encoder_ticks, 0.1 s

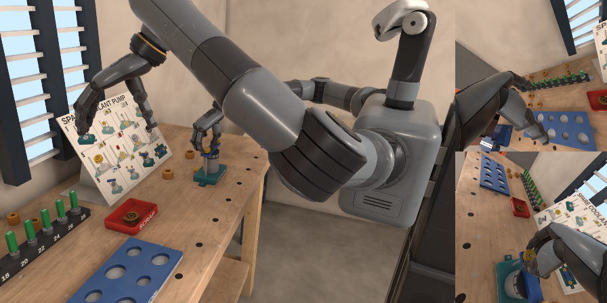R joints 69 60 -62 108 85 -56 5, 592 -54 131, 0 0 -100, 54 84 0, 21, tips 16 29 123, 25 67 124, 6 65 123, -13 40 61. L joints 93 104 -62 94 -98 94 -132, 515 416 373, 0 0 -100, -79 -61 0, 96, tips 17 13 122, 29 -106 123, 6 -107 125, -18 -107 121. Torso joints 685. Base. Camera 68 860 588, 40 -82 -41, -89 -45 5
2836,2726,1348,3279,3013,1410,2107,21,16,29,123,25,67,124,6,65,123,-13,40,61,3107,3227,1344,3118,936,3113,541,96,17,13,122,29,-106,123,6,-107,125,-18,-107,121,685,0,0,2048

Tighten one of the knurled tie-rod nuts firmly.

2831,2726,1313,3353,2768,1355,2519,6,20,52,115,24,54,120,6,56,120,-13,40,59,3107,3226,1345,3116,935,3114,539,96,17,13,122,29,-106,123,6,-107,125,-18,-107,121,684,0,0,2048
